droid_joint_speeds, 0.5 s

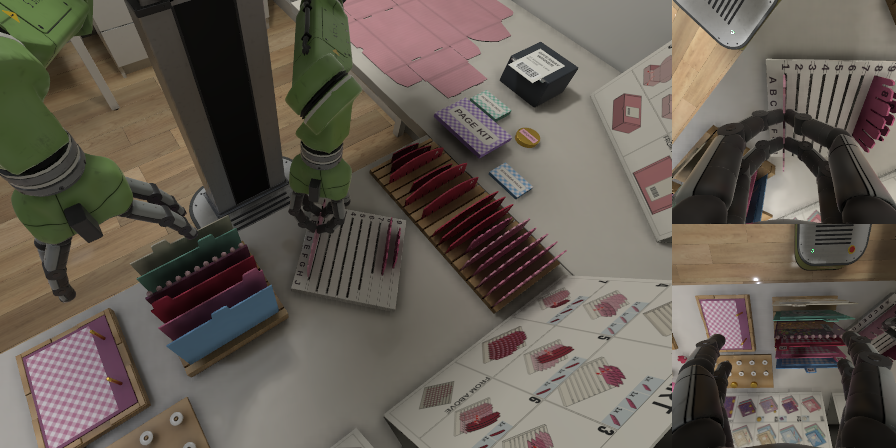R joints 19 -26 86 48 128 138 19, 452 -324 230, 0 0 -100, 0 100 0, 126, tips 18 -74 147, 18 74 147, -18 74 147, -18 -74 147. L joints -32 5 22 69 37 -110 -68, 464 -54 75, 7 -7 -99, 72 70 0, 0, tips 18 5 145, 18 -6 145, -18 -5 145, -18 6 145. Torso joints 841. Base. Camera 764 -247 654, -41 31 -86, 56 83 4

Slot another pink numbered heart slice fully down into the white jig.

[0.00, 0.00, 0.00, 0.00, 0.00, 0.00, 0.00, 0.00, 0.000, 0.000, 0.000, 0.000, 0.000, 0.000, 0.000, 0.000, 0.000, 0.000, 0.000, 0.000, 0.01, 0.00, 0.00, 0.00, 0.00, 0.00, 0.00, 1.00, 0.000, 0.000, 0.000, 0.000, 0.000, 0.000, 0.000, 0.000, 0.000, 0.000, 0.000, 0.000, 0.000, 0.000, 0.000, 0.000]
